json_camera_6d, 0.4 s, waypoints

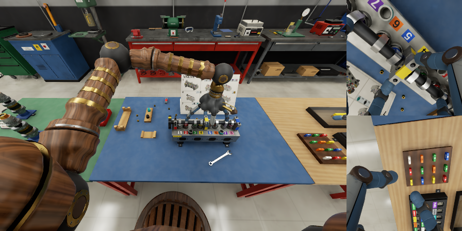R 862 108 483, 0 67 75, 79 -46 41, 39, tips 0 -29 179, 145 0 158, 0 29 178, -140 0 163. L 196 22 675, 0 67 74, -2 74 -67, 58, tips 0 38 178, 116 0 177, 0 -40 179, -116 0 177. Base. Head 10 48. Camera 692, 0 -66 -75
{"right": {"position": [0.862, 0.108, 0.483], "rotation": [-0.615, -0.588, 0.526, 0.789, -0.460, 0.407], "gripper": 0.039, "thumb": [0.000, -0.029, 0.179], "index": [0.145, 0.000, 0.158], "middle": [0.000, 0.029, 0.178], "ring": [-0.140, 0.000, 0.163]}, "left": {"position": [0.196, 0.022, 0.675], "rotation": [1.000, 0.012, -0.012, -0.017, 0.744, -0.668], "gripper": 0.058, "thumb": [0.000, 0.038, 0.178], "index": [0.116, 0.000, 0.177], "middle": [0.000, -0.040, 0.179], "ring": [-0.116, 0.000, 0.177]}, "base": [0.000, 0.000, 0.000], "head": [0.176, 0.841]}

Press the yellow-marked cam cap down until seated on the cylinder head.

{"right": {"position": [0.861, 0.108, 0.481], "rotation": [-0.614, -0.587, 0.527, 0.789, -0.461, 0.406], "gripper": 0.039, "thumb": [0.000, -0.029, 0.179], "index": [0.145, 0.000, 0.158], "middle": [0.000, 0.029, 0.178], "ring": [-0.146, 0.000, 0.157]}, "left": {"position": [0.202, 0.016, 0.679], "rotation": [0.999, 0.042, 0.030, -0.010, 0.722, -0.691], "gripper": 0.043, "thumb": [0.000, 0.025, 0.172], "index": [0.116, 0.000, 0.176], "middle": [0.000, -0.016, 0.168], "ring": [-0.116, 0.000, 0.177]}, "base": [0.000, 0.000, 0.000], "head": [0.176, 0.841]}
